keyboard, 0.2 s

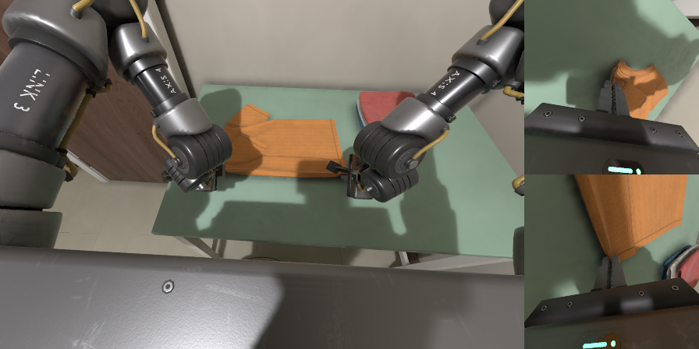R 251 508 305, 3 84 55, 5 -55 84, 4. L -139 508 324, 3 84 54, 4 -54 84, 4. Base. Camera 530, 0 86 51, 100 0 0

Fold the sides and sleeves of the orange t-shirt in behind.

R> f1 z2 L> f1 x4
